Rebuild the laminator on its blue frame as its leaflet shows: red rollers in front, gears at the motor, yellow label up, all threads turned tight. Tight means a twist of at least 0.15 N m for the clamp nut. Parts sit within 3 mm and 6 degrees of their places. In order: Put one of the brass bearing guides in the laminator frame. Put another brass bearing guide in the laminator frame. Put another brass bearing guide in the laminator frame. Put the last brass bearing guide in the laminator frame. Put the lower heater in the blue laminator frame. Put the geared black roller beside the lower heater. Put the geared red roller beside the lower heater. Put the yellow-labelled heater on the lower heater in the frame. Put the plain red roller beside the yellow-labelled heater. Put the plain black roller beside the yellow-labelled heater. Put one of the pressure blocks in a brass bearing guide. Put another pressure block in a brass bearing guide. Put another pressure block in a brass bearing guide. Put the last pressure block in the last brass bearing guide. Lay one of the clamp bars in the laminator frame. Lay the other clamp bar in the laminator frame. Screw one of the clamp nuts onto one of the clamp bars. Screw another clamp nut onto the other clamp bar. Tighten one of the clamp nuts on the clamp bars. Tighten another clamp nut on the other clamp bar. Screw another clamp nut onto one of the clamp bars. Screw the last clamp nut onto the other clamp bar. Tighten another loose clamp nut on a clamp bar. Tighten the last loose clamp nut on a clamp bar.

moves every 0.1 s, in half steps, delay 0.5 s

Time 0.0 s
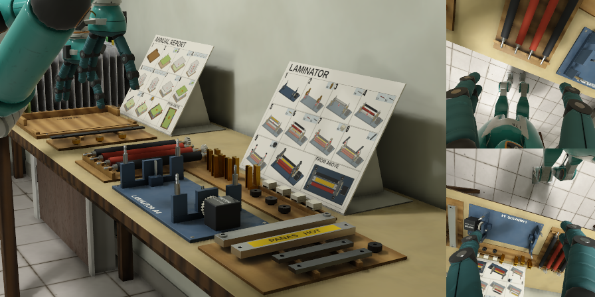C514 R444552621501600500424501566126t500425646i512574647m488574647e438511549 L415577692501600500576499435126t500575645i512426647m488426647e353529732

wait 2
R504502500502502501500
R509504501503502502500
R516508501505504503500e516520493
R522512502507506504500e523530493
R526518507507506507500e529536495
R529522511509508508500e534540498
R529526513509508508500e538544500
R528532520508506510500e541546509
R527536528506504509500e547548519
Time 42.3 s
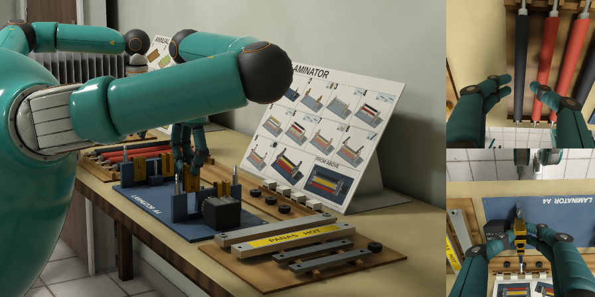C514 R486593602502600503449498586012t500485644i512514646m488514646e517537533 L444606732500600500550500413030t500524645i512477646m488477646e371543722

R502506501
R500508500
R498510499
R500510500
R500510500
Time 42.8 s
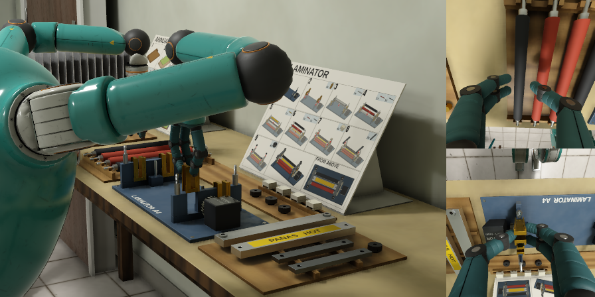C514 R486593602503600506449496586012t500485644i512514646m488514646e517537532 L444606732500600500550500413030t500524645i512477646m488477646e371543722

R500510500
R500512500
R500510500
R500510500
R500510500
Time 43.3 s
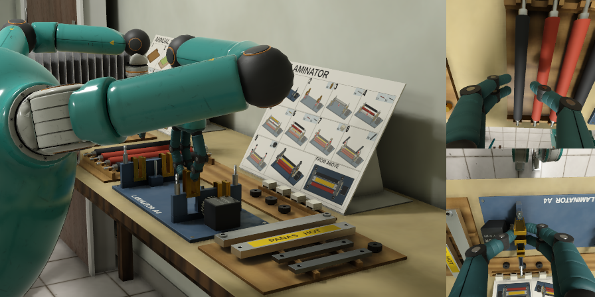C514 R486596602503600506449496586012t500485644i512514646m488514646e517539532 L444606732500600500550500413030t500524645i512477646m488477646e371543722

R500510500
R498510499
R498510499
R500510500
R500512500
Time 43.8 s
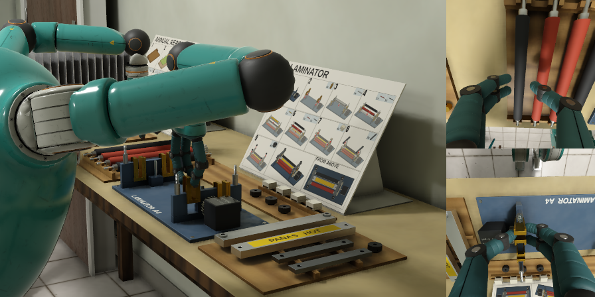C514 R486599602503600506449496586012t500485644i512514646m488514646e518540532 L444606732500600500550500413030t500524645i512477646m488477646e371543722

R500512500
R500510500
R500510500
R500510500
R500506500
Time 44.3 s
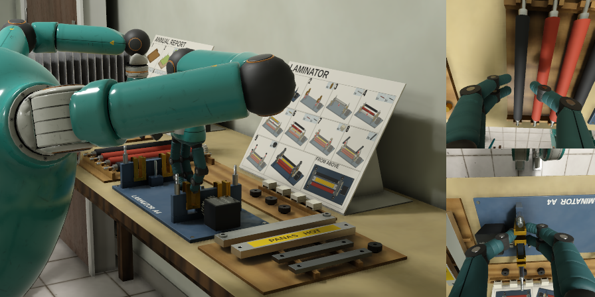C514 R486603602503600506449497586012t500485644i512514646m488514646e518543532 L444606732500600500550500413030t500524645i512477646m488477646e371543722

R500498500
hold
hold
hold
hold
hold
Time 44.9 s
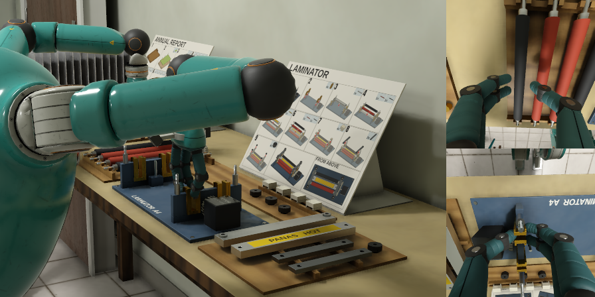C514 R486605602503600506449496586012t500485644i512514646m488514646e518544532 L444606732500600500550500413030t500524645i512477646m488477646e371543722

R500500500t500508497i500492497m500494498
Rt500501500i500499500m500499500
Rt500499500i500501500m500501500
Rt500498500i500502500m500503500
R500502500t500497500i500503500m500504500
Rt500494500i500507500m500507500
Rt500490500i500510500m500509500
Rm500508500
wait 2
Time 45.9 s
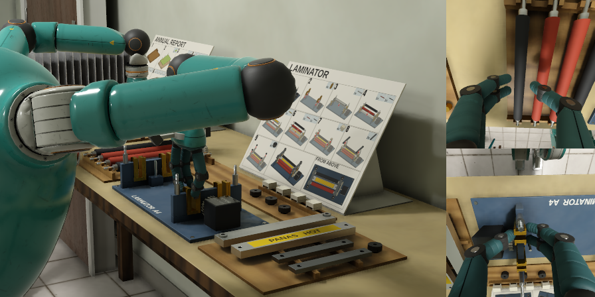C514 R486605602503600506449497586017t500482645i512517647m488516646e518544532 L444606732500600500550500413030t500524645i512477646m488477646e371543722

R500494500
R500478500
R507460497t500500501
R525446487
R547448473497500501500
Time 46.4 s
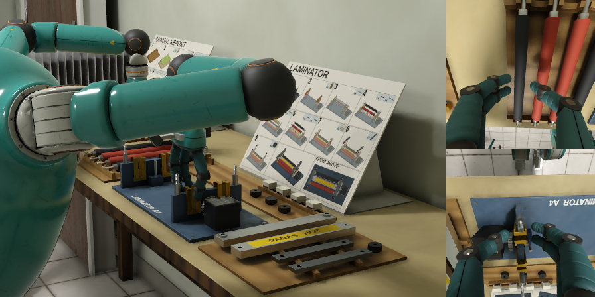C514 R486605602503600506449496586036t500473645i512526647m488526646e518544533 L444606732500600500550500413030t500524645i512477646m488477646e371543722

R572472460496502502500
R588498449
R595514446497502501500
R595518446494502501500
R592520446e481502455
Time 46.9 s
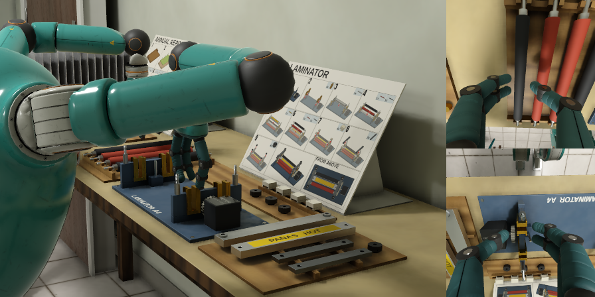C514 R488597601503600506449496586037t500472646i512527647m488527646e517540530 L444606732500600500550500413030t500524645i512477646m488477646e371543722

R584522451496500500500
R572524460
R551528470498502499500
R526530485
R508526495
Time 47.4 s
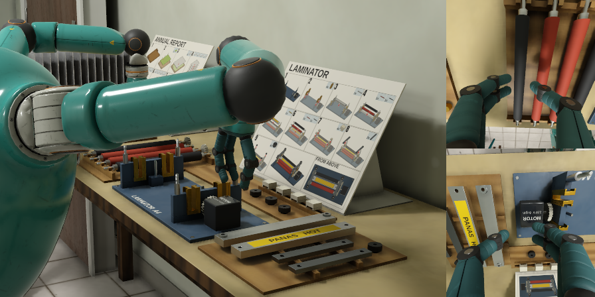C514 R511595587501600503450498587037t500472646i512527647m488527646e513541512 L444606732500600500550500413030t500524645i512477646m488477646e371543722

hold
hold
R499500502
hold
hold
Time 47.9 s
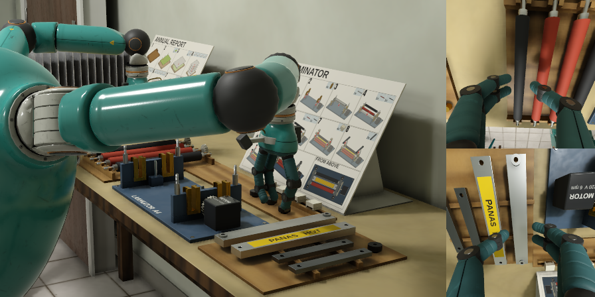C514 R528603578500600500451500587037t500472646i512527647m488527646e510544505 L444606732500600500550500413030t500524645i512477646m488477646e371543722

R498514499t500498500i500502500m500502500
R498528499
R498536499
R498536499
R500528500
R500518500
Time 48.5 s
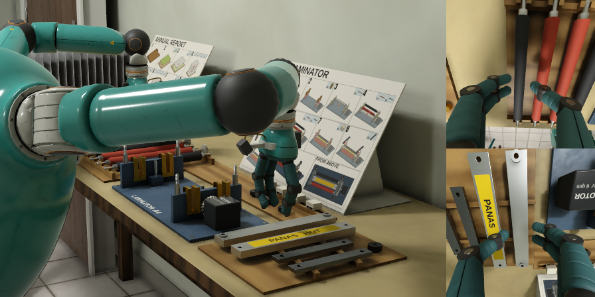C514 R528604578501600500451500587037t500472646i512527647m488527646e510544505 L444606732500600500550500413030t500524645i512477646m488477646e371543722

R500510500
hold
hold
hold
Rt500506500i500495500m500496500 L497514501
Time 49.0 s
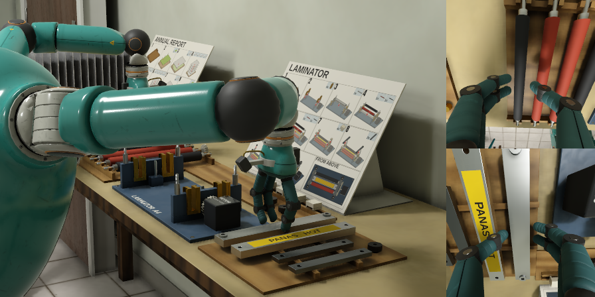C514 R527612578501600500451500587041t500470646i512529647m488528646e511547505 L444606732500600500550500413030t500524645i512477646m488477646e371543722

L497528501
Rt500506500i500495500m500496500 L497538501500498500500
Rt500501499i500495500m500496500 L497538501
R500500500m500496500 L499530502
Rt500505499m500499500 L502520501
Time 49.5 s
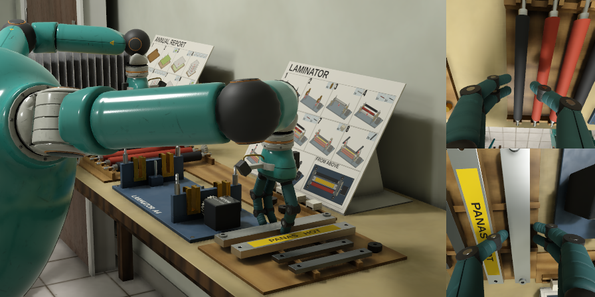C514 R527614578501600500451500587041t500470646i512529647m488528646e511547505 L444606732500600500550500413030t500524645i512477646m488477646e371543722

Rt500512497i500494498m500495499 L500510500
R501498498t500519494i500489496m500490497 L500504500
R500484500t500518493i500487495m500489496
R500466500t500516495i500487496 L500500500
R501438503t500514495
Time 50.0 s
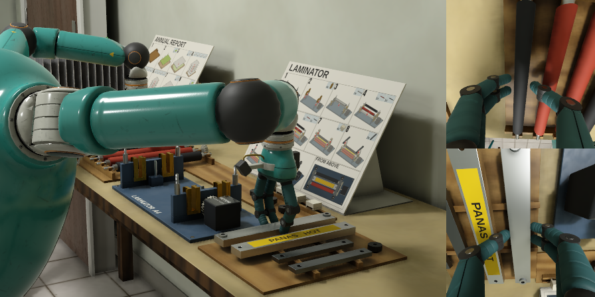C514 R527614578501600500451500587032t500474645i512523647m488523646e511547505 L443615732500600500550500414030t500524645i512477646m488477646e371545723

R497416505499498502500i500488497m500489497e497470505
R487406518499484502500m500490497e501466517
R473412533500470500500t500513496
R457436551500460500500
R448462562500454500500
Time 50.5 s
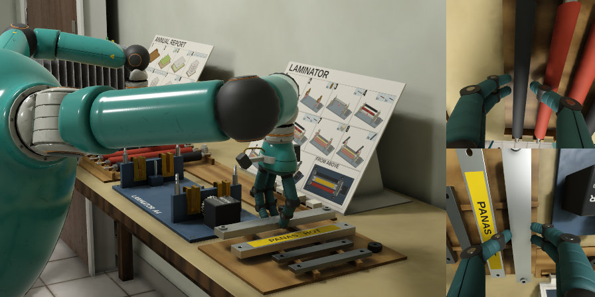C514 R527609577501600500451500587028t500477645i512523647m488523646e510546505 L443616732500600500550500414030t500524645i512477646m488477646e371545723

R443482566499450502500i500489497m500491498
R443494566499450502500t500513496
R445500562500450500500t500512496i500490497
R446502561500450500500e514498565
R449504560502450501500
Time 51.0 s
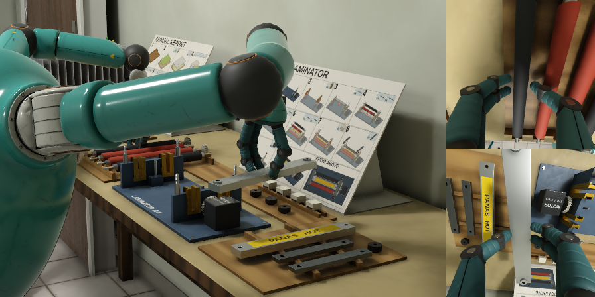C514 R519588588500600500428500570029t500477645i512523647m488523646e513539514 L443616732500600500550501414030t500524645i512477646m488477646e371545723

R449504560501450503500t500511497m500492498
R449502560501452503500
R447502559502452501500
R446502561502450501500i500491497e497504578
R444502564502450501500e493500580
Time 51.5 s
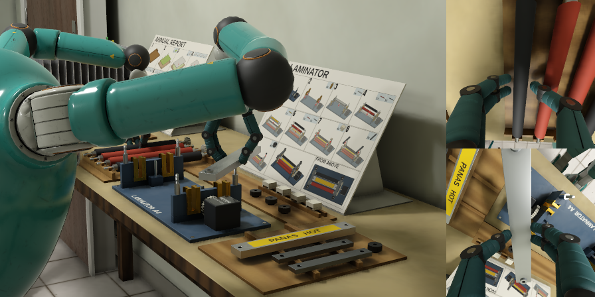C514 R504588605500600500404500528029t500477645i512523647m488523647e518540533 L443616732500600500550501414030t500524645i512477646m488477646e371545723

R442504568502452501500t500511497e487500581
R442508568502452501500t500510497m500493498
R450522558502458501500
R462532542502468501500
R479534522500484500500
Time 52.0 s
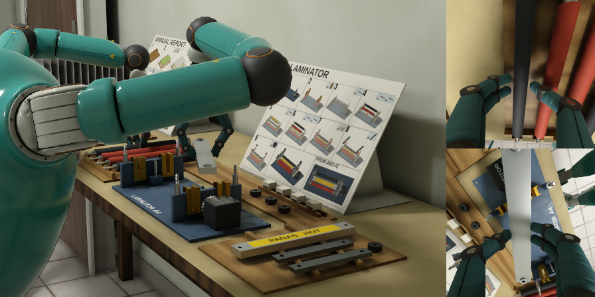C514 R491589620498600499401498486029t500477646i512523647m488523647e518541550 L443616732500600500550501414030t500524645i512477646m488477646e371545723

R493526507
R500514500503500499500
hold
hold
hold
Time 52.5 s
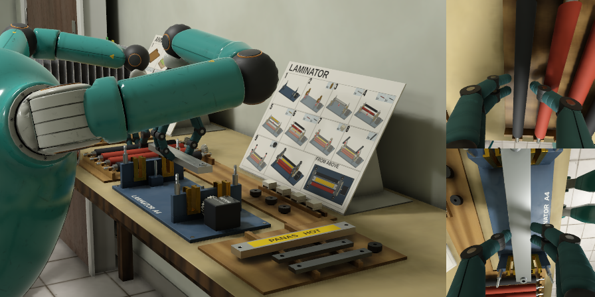C514 R478594635497600499413497451029t500477646i512523647m488523647e514545570 L443616732500600500550500414030t500524645i512477646m488477646e371545723

hold
hold
hold
R500500500
R500506500
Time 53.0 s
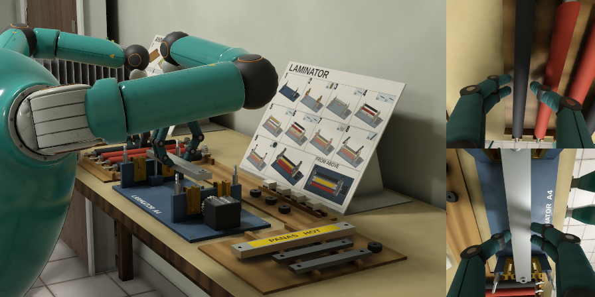C514 R477597636498600500413498451029t500477646i512523647m488523647e514547571 L443616732500600500550500414030t500524645i512477646m488477646e371545723

R500510500503500499500
R498510499506500499500
R501506498
R501506498
R500506500
R500508500
R500508500
R498508499
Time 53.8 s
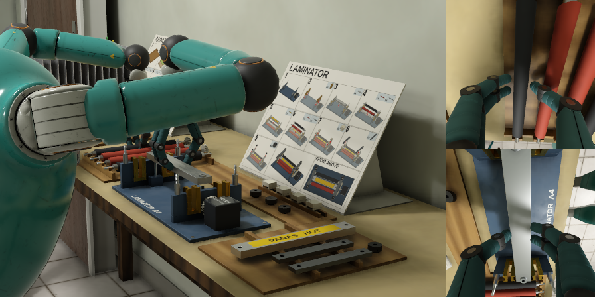C514 R477600635499600502413500451029t500477646i512523647m488523647e515548570 L443616732500600500550500414030t500524645i512477646m488477646e371545723

R497508501
R500510500
R500510500
R500510500
R500510500
